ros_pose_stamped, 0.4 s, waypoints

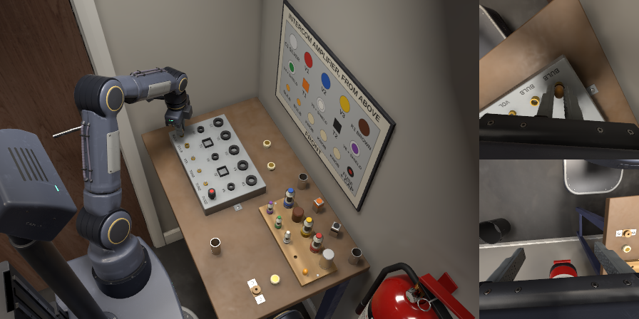R 329 -300 222, 0 0 -100, -3 100 0, 110. L 367 529 77, 0 0 -100, 60 80 0, 14. Camera 166 -464 1224, 23 56 -80, 92 -39 0
right_pose: {position: {x: 0.3294, y: -0.2996, z: 0.2220}, orientation: {x: -0.014, y: 1.000, z: 0.002, w: 0.002}}
right_gripper: {position: 0.1100}
left_pose: {position: {x: 0.3667, y: 0.5285, z: 0.0767}, orientation: {x: -0.315, y: -0.949, z: 0.000, w: 0.000}}
left_gripper: {position: 0.0143}

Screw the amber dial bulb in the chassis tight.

right_pose: {position: {x: 0.3295, y: -0.2997, z: 0.2220}, orientation: {x: -0.014, y: 1.000, z: 0.002, w: 0.002}}
left_pose: {position: {x: 0.3681, y: 0.5287, z: 0.0772}, orientation: {x: -0.448, y: -0.894, z: 0.000, w: 0.001}}
left_gripper: {position: 0.0293}
